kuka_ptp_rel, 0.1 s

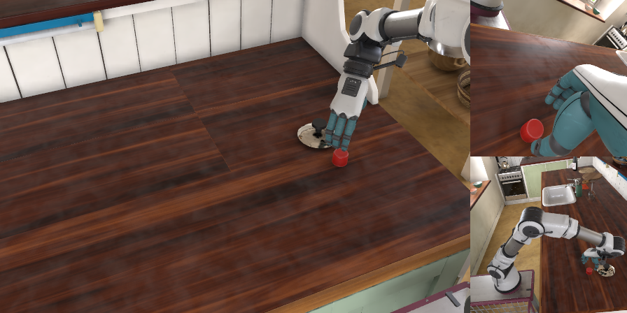R joints 110 34 15 88 16 86 -142, 243 -615 80, 0 0 -100, 76 65 0, 59, tips 15 10 125, 21 84 126, 4 84 126, -12 84 122. Camera 824 108 828, -29 -68 -67, -92 39 0

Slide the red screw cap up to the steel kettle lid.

PTP_REL {A1 0.56, A2 -0.87, A3 -0.14, A4 -1.54, A5 -0.01, A6 2.54, A7 0.10}
GRIP(67.2)
SET_thumb({thumb_x -0.1, thumb_y -2.8, thumb_z 0.0})
SET_index({index_x 0.0, index_y 3.0, index_z 0.0})
SET_middle({middle_x 0.0, middle_y 2.1, middle_z 0.0})
SET_ring({ring_x 0.0, ring_y 2.7, ring_z 0.0})
